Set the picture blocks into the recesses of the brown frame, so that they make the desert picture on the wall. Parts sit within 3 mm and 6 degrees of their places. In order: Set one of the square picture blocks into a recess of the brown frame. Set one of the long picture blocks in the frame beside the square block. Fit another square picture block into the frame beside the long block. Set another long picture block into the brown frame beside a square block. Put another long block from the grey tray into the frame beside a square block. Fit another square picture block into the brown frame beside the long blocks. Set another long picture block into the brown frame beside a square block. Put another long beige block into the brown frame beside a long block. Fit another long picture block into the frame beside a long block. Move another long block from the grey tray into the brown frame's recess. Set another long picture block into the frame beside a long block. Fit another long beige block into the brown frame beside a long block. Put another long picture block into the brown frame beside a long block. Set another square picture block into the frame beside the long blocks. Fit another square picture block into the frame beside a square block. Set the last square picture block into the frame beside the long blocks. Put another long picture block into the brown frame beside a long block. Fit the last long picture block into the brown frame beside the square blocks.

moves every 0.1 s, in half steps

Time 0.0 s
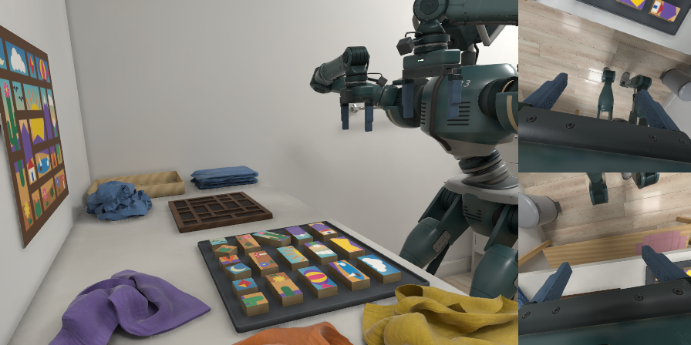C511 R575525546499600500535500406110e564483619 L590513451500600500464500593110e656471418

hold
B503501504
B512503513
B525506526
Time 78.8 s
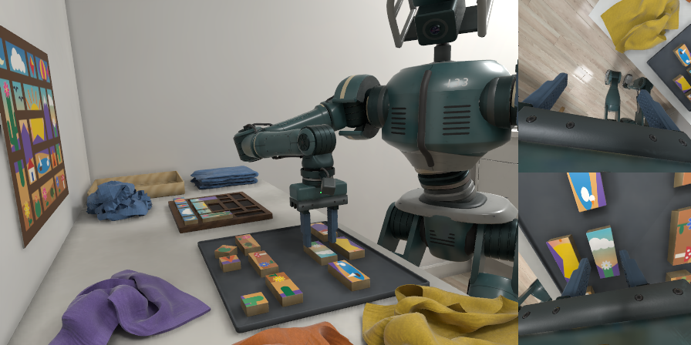C511 R528575441499600500405499470047e495527507 L605513373500600500426500567110e677477379

hold
hold
R500508500
R501516502
R501522502
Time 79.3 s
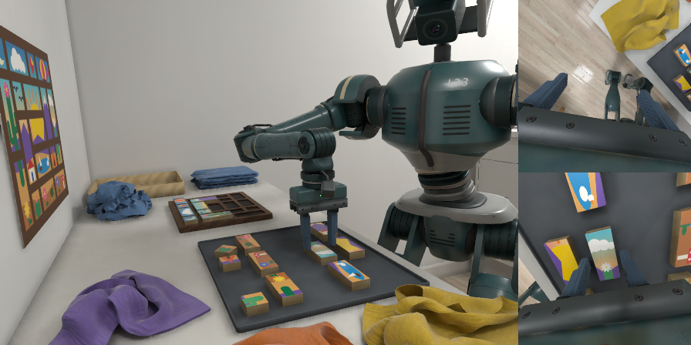C511 R528577441499600500404499470047e495528508 L605513373500600500426500567110e677477379

R500520500497500500485
R500514500
R500508500500500500500
hold
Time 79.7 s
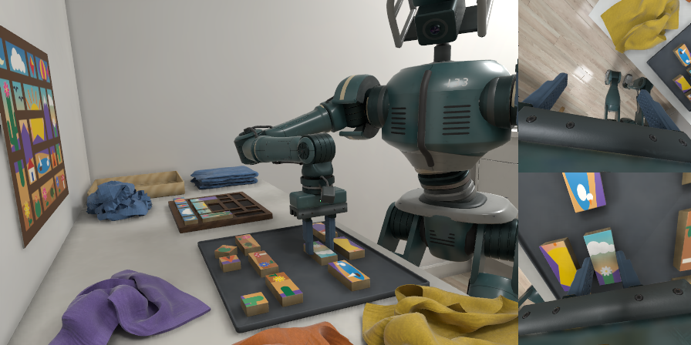C511 R528579441500600499404499470036e495529509 L605513374500600500426500567110e677477379

hold
R500504500500500500495
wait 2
R500482500
R498462501
R494448509500504500500
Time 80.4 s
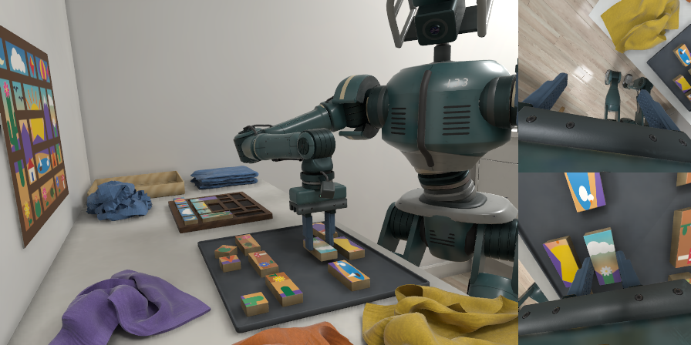C511 R528577441499600499404499470036e495527508 L605513373500600500426500567110e677477379

R488450521500508500500
R473460541500514500500
R460474562502520499500
R449488580502528499500
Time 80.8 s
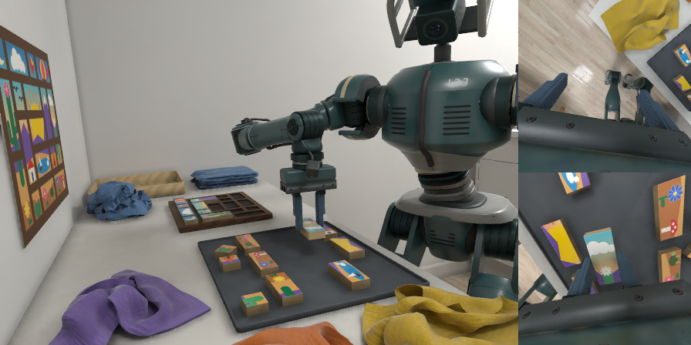C511 R523567449500600499402499480036e492523518 L605513373500600500426500567110e677477379

R444498591500530500500
R442500595500532500500e507474617
R442500595500532500500
R441500593502532499500
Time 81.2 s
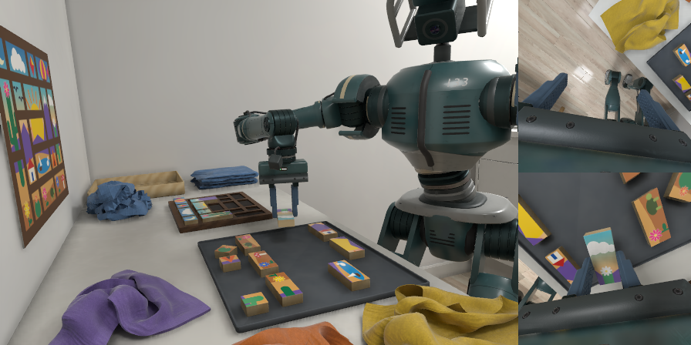C511 R511567469500600498400500503036e494518543 L605513373500600500426500567110e677476379

R442500595503532500500
R440500596501532502500
R442500595500532500500
R439500594500532500500
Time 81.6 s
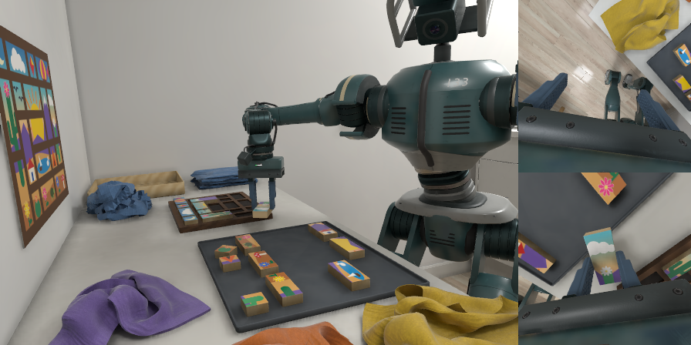C511 R500567487499600499403499524036e502512565 L605513373500600500426500567110e677477379

R439500594500532500500
R440500596500532500500
R442500595500532500500
R440500596501534502500
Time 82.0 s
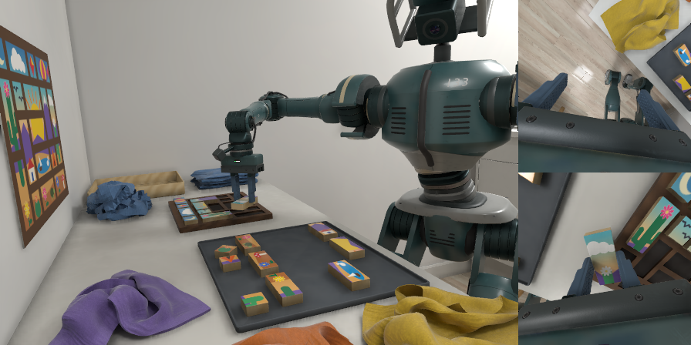C511 R485567510499600499413500549036e514503579 L605513373500600500426500567110e677477379

R441500593503532500500e540482536
R439500594502532499500
R439500594500532500500
R440500596501532502500
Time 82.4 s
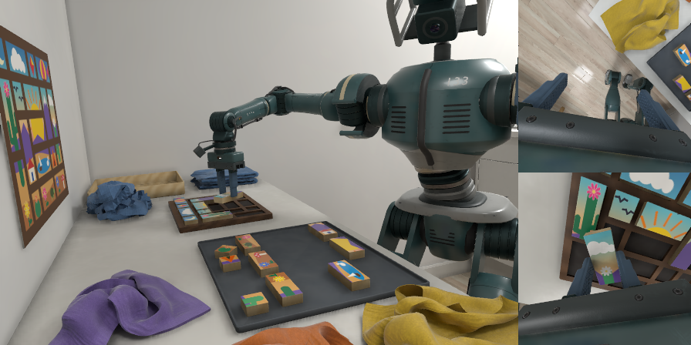C511 R473567530500600499427500568036e522500586 L605513373500600500426500567110e677476379

R442498595501532502500
R441500593500532500500
R439500594501532502500
R441500593501532502500
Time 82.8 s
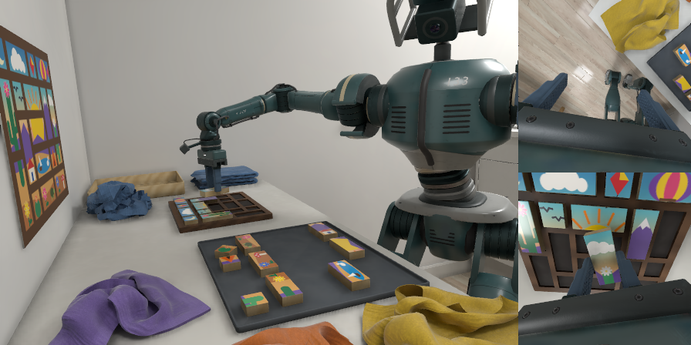C511 R460567550499600499445500584036e524498587 L605513373500600500426500567110e677476379

R442502592501532502500
R446508584500528500500e483516490
R455516571500524500500
R467524550501518502500
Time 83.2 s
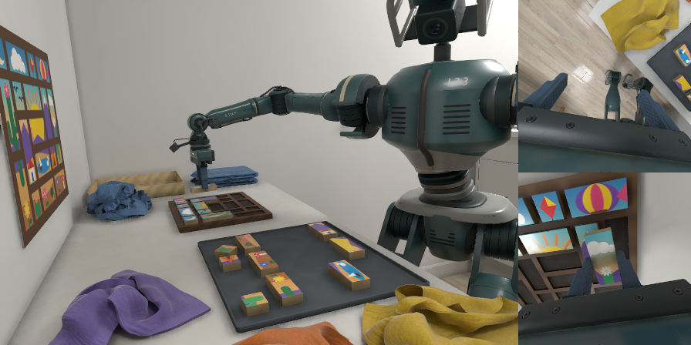C511 R449568568499600499464501593036e521500585 L605513373500600500426500567110e677476379

R480530531503510500500
R490530514501504502500
R498526504
hold
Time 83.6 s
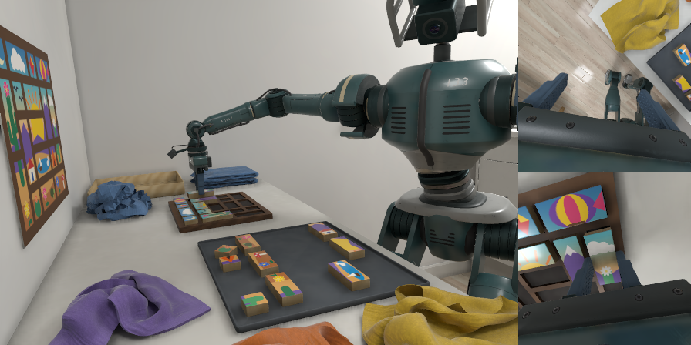C511 R446574572499600500469500595036e519501584 L605513373500600500426500567110e677476379

R500504497
hold
R500500500
hold
R500504500499502498500
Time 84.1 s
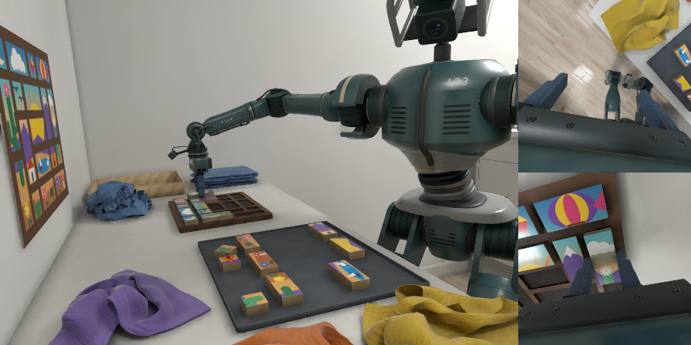C511 R446575572499600500468500595036e519501584 L605513373500600500426500567110e677476379

R500508500
R500510500
R500510500
R502510499
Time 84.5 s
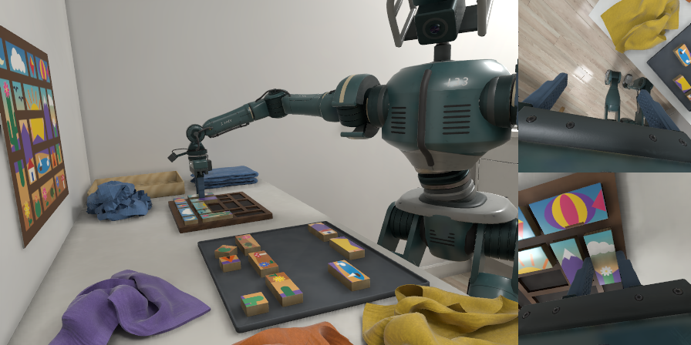C511 R446577572499600499469500595036e518502583 L605513373500600500426500567110e677476379

R500508500
R500506500
R500502500
hold
hold
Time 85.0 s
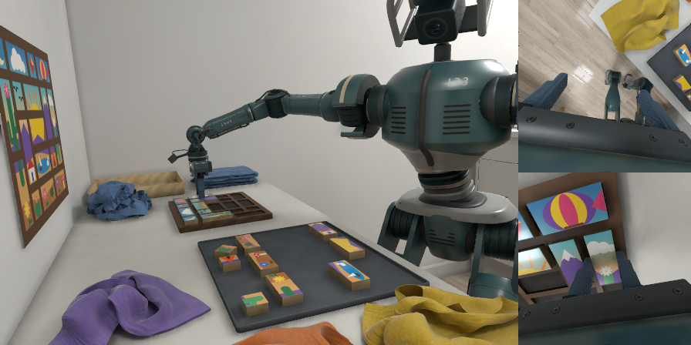C511 R446578572499600500469500595036e518502583 L605513373500600500426500567110e677476379

R500502500499500498510
R500502500499500498503
R500492500
R500478497500500500500
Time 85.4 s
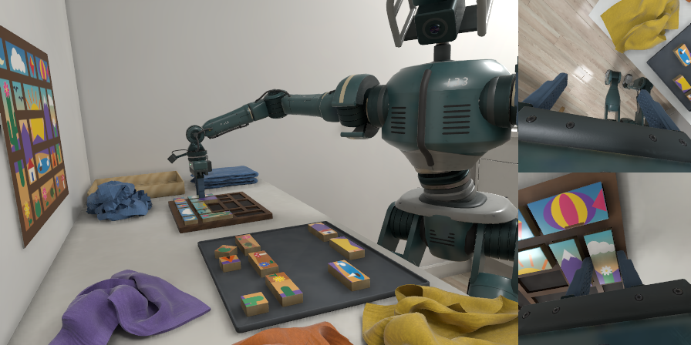C511 R446578572500600499469501595039e518502583 L605513374500600500426500567110e677476379

R504466495500498500500
R508462487500496500500
R518468470500488500508
R530478449500480500500
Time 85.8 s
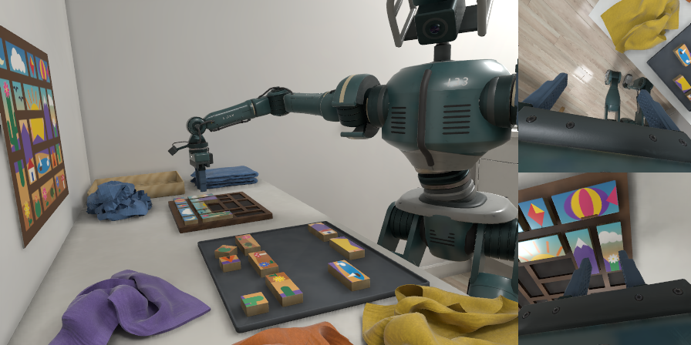C511 R449570567500600499463500593047e520500584 L605513373500600500426500567110e677476379

R544486430500474500500
R553494419500470500500e519496513
R558498413500466500500
R563500412500464500500
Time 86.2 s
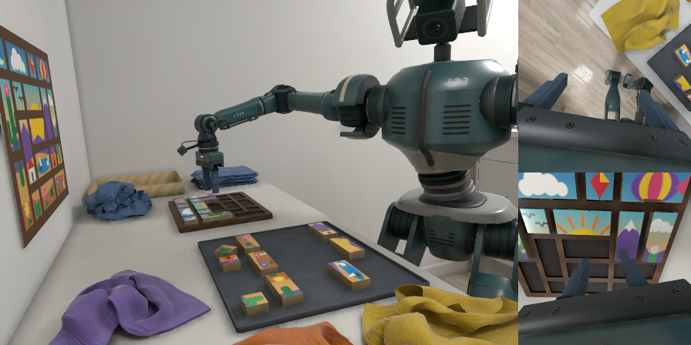C511 R460569550499600500443500582047e524499587 L605513373500600500426500567110e677476379

R564500414499464498500
R564500414499464498500
R565502415499466498500
R565502415500466500500
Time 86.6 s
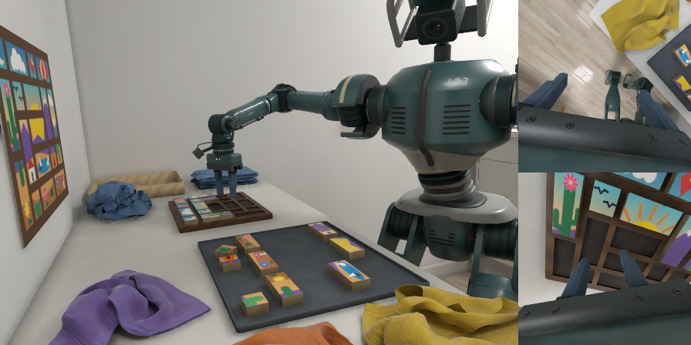C511 R474569532499600500424500565047e524498587 L605513373500600500426500567110e677476379

R566500417500464500500
R569500420499464498500e477518484
R571500421499466498500e472524481
R570500422500466500500
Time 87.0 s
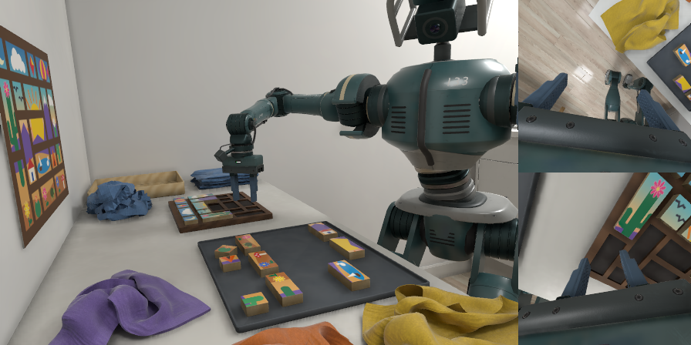C511 R489569515499600500410499543047e519501584 L605513373500600500426500567110e677476379

R571500421500466500500
R574500421499464498500
R574500424499464498500
R576500427500464500500
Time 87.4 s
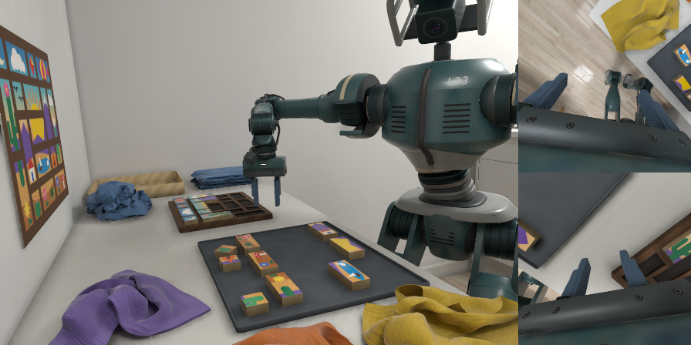C511 R504569498499600500402500518047e509506575 L605513373500600500426500567110e677476379

R578500426500466500500
R578500426500466500500
R579504428499466498500
R580508429499464498500
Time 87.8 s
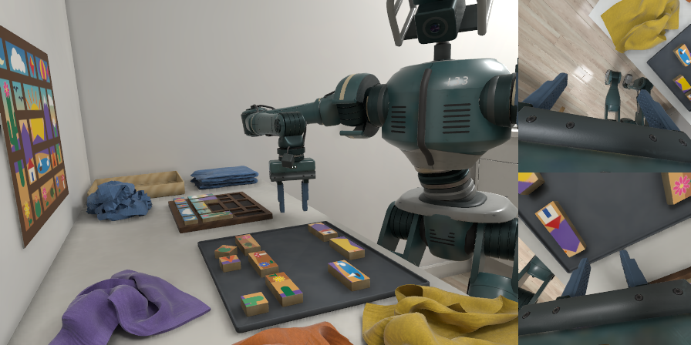C511 R521569482500600499400499492047e498515557 L605513373500600500426500567110e677476379

R577516436500466500500
R570520443500470500500
R555522457500478500500
R535520470499486498500
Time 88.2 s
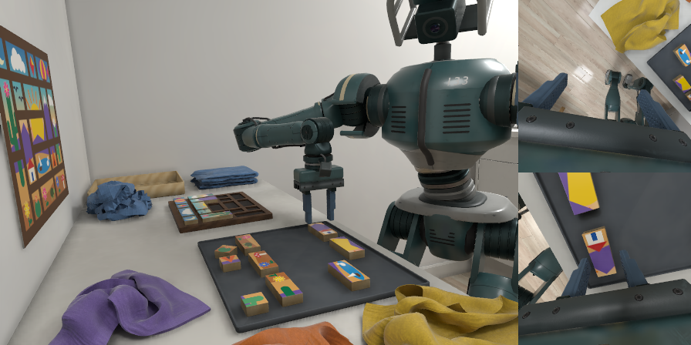C511 R534573471499600500404499473047e493524535 L605513373500600500426500567110e677476379

R519516485499492498500
hold
R502502499
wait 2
R500508500
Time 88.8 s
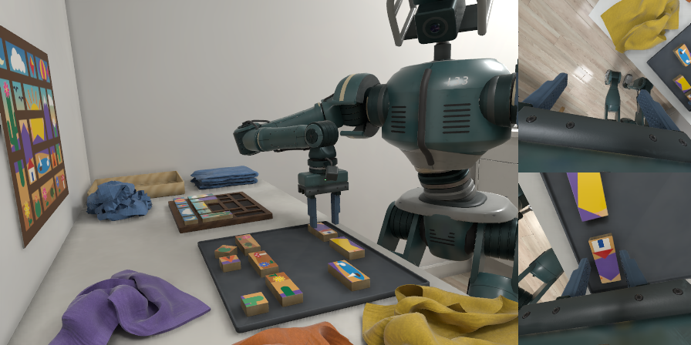C511 R536575470500600499404500471047e493526532 L605513373500600500426500567110e677476379

R500516500
R500522500
R500520500500500500483
R500514500
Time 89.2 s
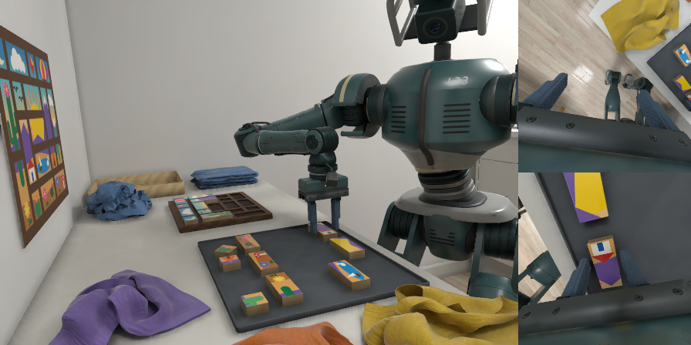C511 R536578470500600499404500471047e494527532 L605513373500600500426500567110e677476379

R500506500
R500502500
hold
hold
R500502500500500500493
R500502500500500500504
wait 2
R500482500
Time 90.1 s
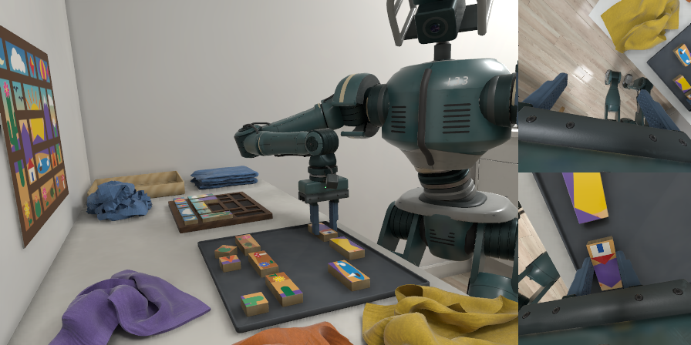C511 R536579470500600499404499471036e494528533 L605513373500600500426500567110e677476379

R498460501
R495450503500492500500
R489452508500482500500
R480462517500472500500
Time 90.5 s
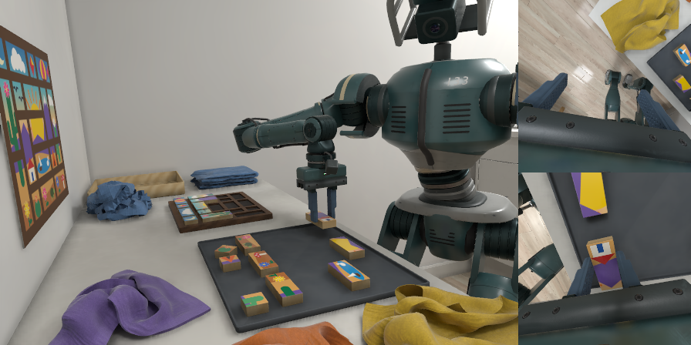C511 R535572471500600499406499467036e493524533 L605513373500600500426500567110e677476379

R470474523500464500500
R458488534500462500500
R448496544500462500500
R441500551500462500500
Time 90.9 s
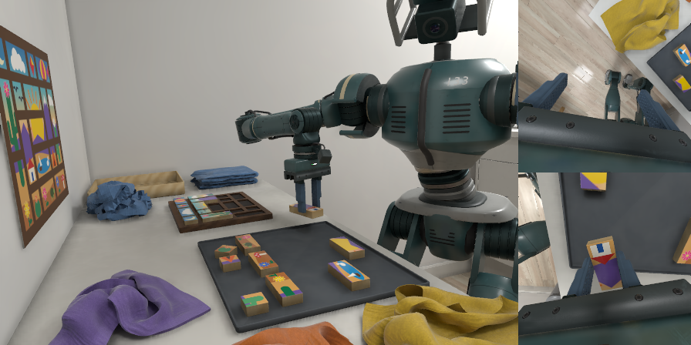C511 R526567478500600499419499441036e495518546 L605513373500600500426500567110e677476379

R436500555500460500500
R435500558500460500500
R435500560501460502500
R435500560501462502500
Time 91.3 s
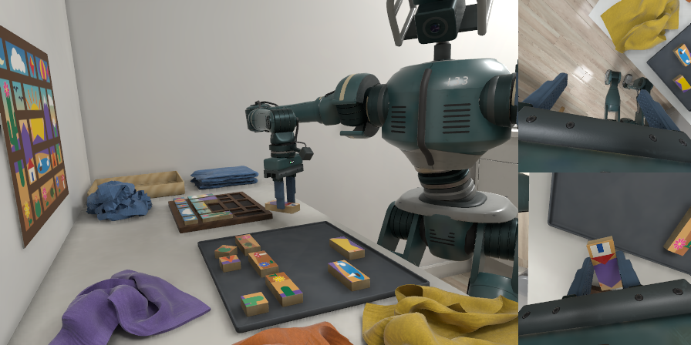C511 R513567490500600499439499421036e502511565 L605513373500600500426500567110e677476379

R436500559500462500500
R438500561502460499500
R439500562500460500500e541478547
R439500562501460502500e541482545
